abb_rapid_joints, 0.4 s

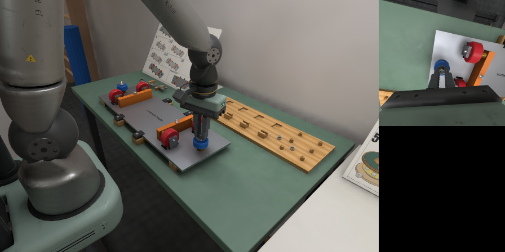R joints 14 8 1 132 0 40 150, 382 -79 57, 0 0 -100, -30 95 0, 12. Torso joints 476. Base. Camera 27 -465 423, 53 65 -55, 78 -62 1
MoveAbsJ [14.3,7.7,1.3,131.8,0.0,40.5,149.6], vmax, fine, tool0;
g_MoveTo 11.9;
Set_torso [475.6];
Set_base [0.0,0.0,0.0];

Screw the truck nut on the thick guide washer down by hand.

MoveAbsJ [14.4,7.7,1.4,131.8,-0.1,40.5,148.1], vmax, fine, tool0;
g_MoveTo 26.9;
